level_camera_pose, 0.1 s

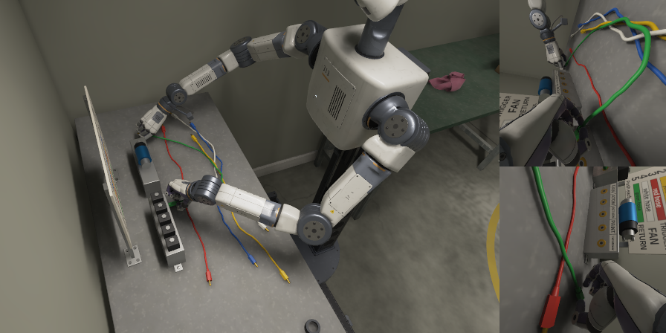R -347 1015 1000, -65 75 14, -20 1 -98, 14, tips 17 27 106, 17 67 108, 7 44 74, -10 40 66, -21 39 60. L -167 992 650, -46 86 -21, 41 0 -91, 0, tips 18 -36 105, 19 -52 107, 7 -45 63, -10 -42 56, -22 -42 51. Base. Camera 1026, 7 76 64, 100 -9 0
R413754500435575514480501402014t500500500i500500500m500500500r500500500l500500500 L458748412454586479541500409000t500500500i500500500m500500500r500500500l500500500 B500500500

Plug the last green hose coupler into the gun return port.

R413756500435575513480500402014i500501500 Lt502481489i504518488l501501500
